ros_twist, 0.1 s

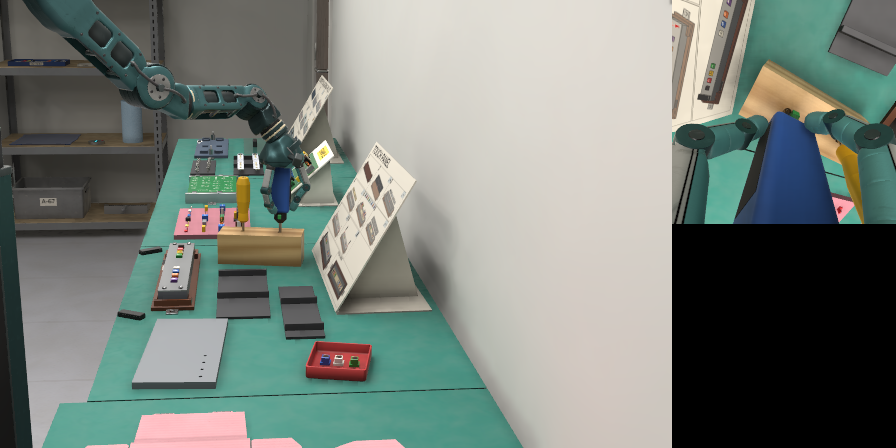R 390 458 135, 0 0 -100, -97 -25 0, 42, tips 0 -25 152, 26 15 153, -28 16 152. Base. Camera 1130 -1434 638, -30 92 -26, 95 31 1

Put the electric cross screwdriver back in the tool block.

twist: {linear: {x: 0.000, y: 0.000, z: 0.000}, angular: {x: 0.00, y: 0.00, z: 0.00}}
gripper: {position: 0.043}
thumb: {thumb_x: 0.000, thumb_y: -0.013, thumb_z: 0.006}
index: {index_x: 0.000, index_y: 0.000, index_z: 0.000}
middle: {middle_x: 0.000, middle_y: 0.000, middle_z: 0.000}
cmd_vel: {linear: {x: 0.000, y: 0.000}, angular: {z: 0.00}}
